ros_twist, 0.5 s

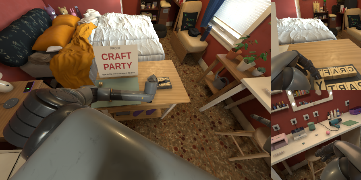R 420 -409 1080, 76 -4 -65, -10 -99 -6, 96, tips 17 -13 122, 29 106 123, 6 107 125, -18 107 121. L 588 82 858, 40 -37 -84, -72 -69 -4, 13, tips 17 -25 124, 25 -64 125, 6 -46 64, -14 -43 57. Base. Head 27 58. Camera 112 32 1449, 48 25 -84, 46 -89 0

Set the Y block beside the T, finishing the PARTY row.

right_twist: {linear: {x: 0.000, y: 0.000, z: 0.000}, angular: {x: 0.00, y: 0.00, z: 0.00}}
right_gripper: {position: 0.096}
right_thumb: {thumb_x: 0.000, thumb_y: 0.000, thumb_z: 0.000}
right_index: {index_x: 0.000, index_y: 0.000, index_z: 0.000}
right_middle: {middle_x: 0.000, middle_y: 0.000, middle_z: 0.000}
right_ring: {ring_x: 0.000, ring_y: 0.000, ring_z: 0.000}
left_twist: {linear: {x: 0.004, y: -0.001, z: -0.016}, angular: {x: -0.06, y: -0.02, z: -0.04}}
left_gripper: {position: 0.000}
left_thumb: {thumb_x: 0.000, thumb_y: 0.000, thumb_z: 0.000}
left_index: {index_x: 0.000, index_y: 0.000, index_z: 0.000}
left_middle: {middle_x: 0.000, middle_y: 0.000, middle_z: 0.000}
left_ring: {ring_x: 0.000, ring_y: 0.000, ring_z: 0.000}
cmd_vel: {linear: {x: 0.000, y: 0.000}, angular: {z: 0.000}}
head: {pan: 0.00, tilt: 0.00}
